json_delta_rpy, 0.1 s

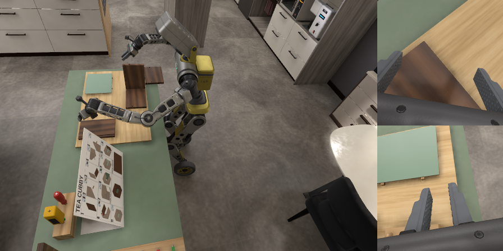R 480 -277 1014, 73 13 -67, 17 -99 0, 24. L 649 251 966, 39 -41 -82, -73 -69 0, 100. Base. Camera 247 1193 2019, -15 -62 -77, -99 10 11

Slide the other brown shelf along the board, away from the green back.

{"left": {"position": {"x": 6.1, "y": 4.6, "z": 2.1}, "rotation": {"roll": 0.0, "pitch": 0.0, "yaw": 3.9}}}
